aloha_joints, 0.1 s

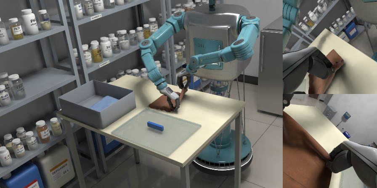R joints 76 19 -90 68 101 -50 -51, 514 -19 14, 0 -4 -100, 1 100 -4, 0, tips 17 44 121, 20 58 124, 4 56 123. L joints 93 21 -112 113 68 -34 10, 346 -45 70, 2 0 -100, 1 100 0, 0, tips 15 -42 122, 16 -57 125, 4 -55 124. Torso joints 300. Base. Camera 1858 994 953, -66 -61 -44, -63 76 -12
[1.625, 0.360, -1.954, 1.980, 1.189, -0.586, 0.182, 0.00, 0.015, -0.042, 0.122, 0.016, -0.057, 0.125, 0.004, -0.055, 0.124, 1.324, 0.326, -1.579, 1.191, 1.755, -0.875, -0.882, 0.00, 0.017, 0.044, 0.121, 0.020, 0.058, 0.124, 0.004, 0.056, 0.123, 0.300, 0.000, 0.000, 0.000]

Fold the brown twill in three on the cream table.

[1.625, 0.359, -1.954, 1.979, 1.189, -0.586, 0.181, 0.00, 0.018, -0.063, 0.112, 0.020, -0.039, 0.117, 0.005, -0.048, 0.120, 1.325, 0.325, -1.581, 1.188, 1.754, -0.879, -0.882, 0.00, 0.019, 0.062, 0.113, 0.020, 0.040, 0.117, 0.005, 0.051, 0.121, 0.300, 0.000, 0.000, 0.000]
